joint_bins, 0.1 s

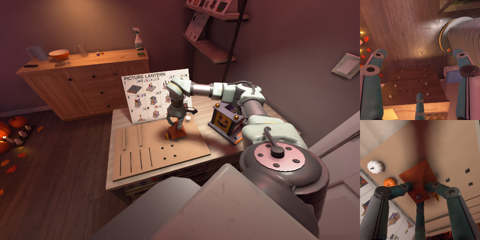R joints 63 59 -69 101 -139 109 88, 472 -360 99, 0 0 -100, -11 99 0, 32, tips 0 -26 146, 18 10 145, -22 13 146. L joints 54 95 -41 116 -125 125 -111, 308 502 277, 0 0 -100, 0 -100 0, 142, tips 0 82 147, 71 -41 147, -71 -41 147. Torso joints 409. Base. Head -40 46. Camera 86 -52 645, 53 -45 -72, -65 -76 0

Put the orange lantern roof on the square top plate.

139 131 126 131 130 138 119 31 128 128 128 128 128 128 128 128 128 128 128 128 128 128 128 128 255 128 128 128 128 128 128 128 128 128 128 128 128 128 128 128
